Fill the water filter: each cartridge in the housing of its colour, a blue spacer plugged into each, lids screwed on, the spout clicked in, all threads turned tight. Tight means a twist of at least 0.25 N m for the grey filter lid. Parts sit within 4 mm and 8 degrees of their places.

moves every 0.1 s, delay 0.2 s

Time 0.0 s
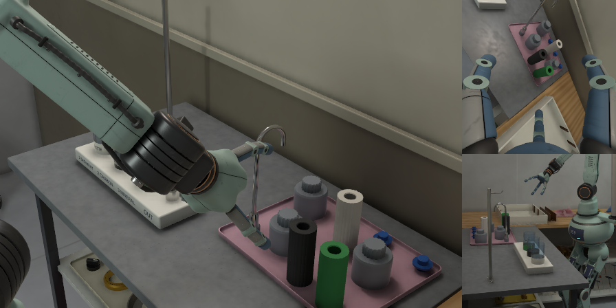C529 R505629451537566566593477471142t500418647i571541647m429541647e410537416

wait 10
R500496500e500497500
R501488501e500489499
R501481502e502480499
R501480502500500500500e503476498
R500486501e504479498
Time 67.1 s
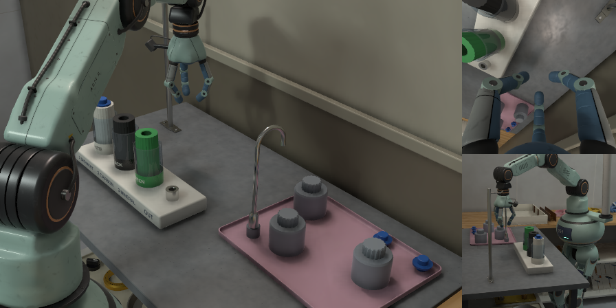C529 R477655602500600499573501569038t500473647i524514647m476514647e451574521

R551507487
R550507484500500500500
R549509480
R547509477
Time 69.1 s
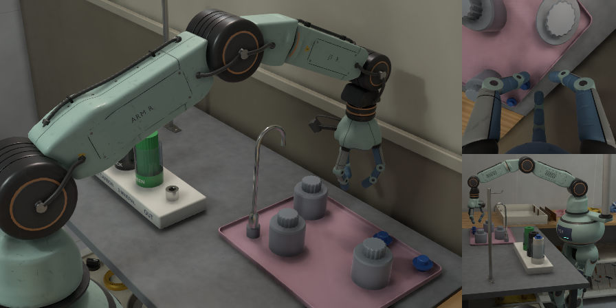C529 R568676538500600500572500569037t500474647i523514647m477513647e498585493

R526526469
R517528480
R507525492
R501515499
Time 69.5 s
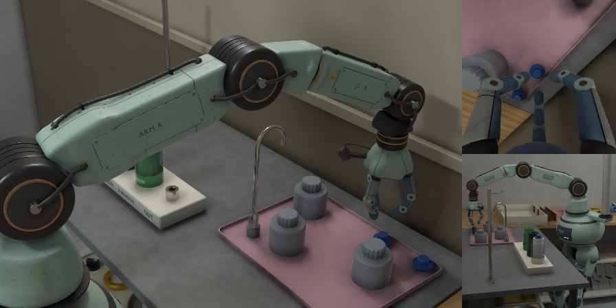C529 R580685523500600500572500569037t500474647i523514647m477513647e506594486

R500506500
hold
R500500500
hold
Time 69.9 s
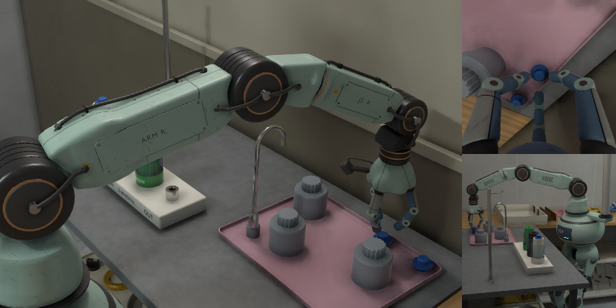C529 R581691522500600500572500569037t500474647i523514647m477513647e508599485

hold
R500507501
R501514501
R501517501
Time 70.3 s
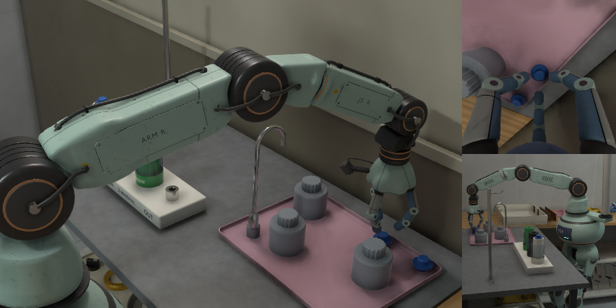C529 R581691522500600500572500569037t500474647i523514647m477513647e508599485

R501515501
R500508501
R500503501
hold
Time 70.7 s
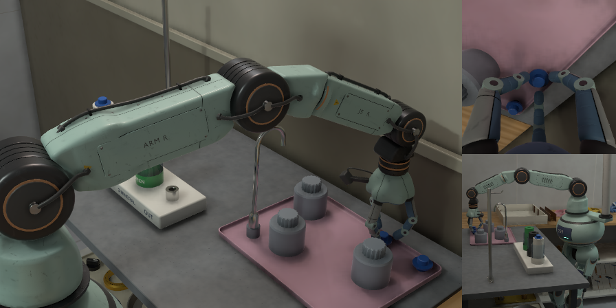C529 R581698522500600500572500569037t500474647i523514647m477513647e508603486

Rt500505500i496498500m505497500
hold
Rt500506500i496498500m505497500
Rt500506500i496497500m505497500
